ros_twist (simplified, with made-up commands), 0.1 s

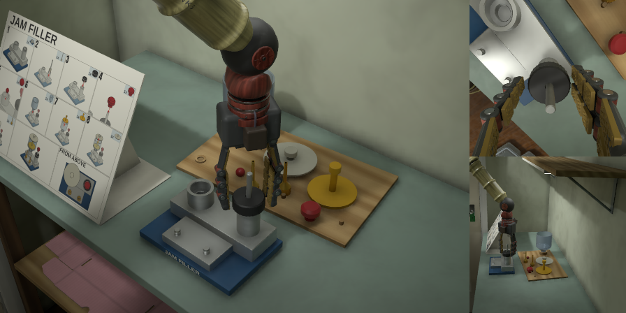R 722 -62 131, 0 0 -100, 95 -32 0, 66. Camera 282 -686 810, 44 66 -62, 83 -55 0

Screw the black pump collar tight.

twist: {linear: {x: 0.000, y: 0.000, z: 0.000}, angular: {x: 0.00, y: 0.00, z: 1.98}}
gripper: {position: 0.066}
